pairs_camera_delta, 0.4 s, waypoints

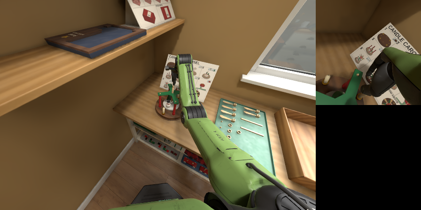R 110 -164 743, 0 68 73, -5 -73 68, 14, tips 15 26 125, 15 67 126, 6 43 74, -10 40 66. Base. Camera 642, 0 -68 -74

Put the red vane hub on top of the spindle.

position x=+3 y=+1 z=-3 rotation rx=+0.2 ry=-0.1 rz=+0.1 grip=+1 thumb thumb_x=+0 thumb_y=+0 thumb_z=+0 index index_x=+0 index_y=+0 index_z=+0 middle middle_x=+0 middle_y=+0 middle_z=-1 ring ring_x=+0 ring_y=+0 ring_z=+0 | base forward=-73 left=+5 turn_left=-8.7
